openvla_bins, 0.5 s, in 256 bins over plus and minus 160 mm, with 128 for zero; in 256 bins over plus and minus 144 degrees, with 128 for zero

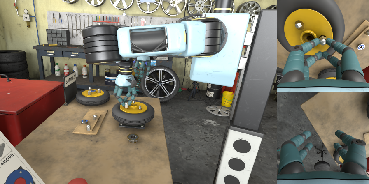R 23 -109 1073, -5 94 33, -49 26 -83, 58, tips 18 -37 131, 19 37 131, -19 37 131, -19 -37 131. L -63 45 824, -5 94 34, -88 12 -47, 12, tips 19 14 131, 19 -14 131, -19 -7 128, -19 5 128. Base. Camera 426, 5 -94 -34

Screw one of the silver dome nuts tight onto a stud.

128 128 128 128 128 128 133 128 128 128 128 128 128 128 128 128 128 128 128 143 130 125 125 181 147 0 128 132 130 128 122 131 128 123 131 128 133 131 128 128 128
